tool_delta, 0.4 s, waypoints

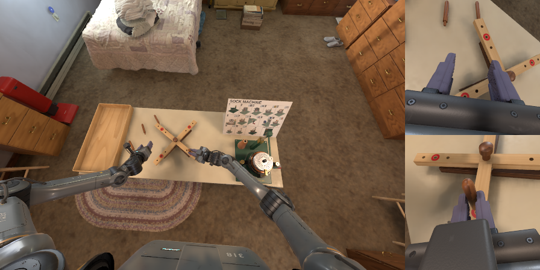R -75 894 226, -78 53 34, 40 0 92, 14. L -348 807 245, -7 69 72, 93 -21 30, 52. Base. Camera 1013, 0 93 36, 100 0 0

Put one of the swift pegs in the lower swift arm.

R494500500500500500486 L500500500 B500500500
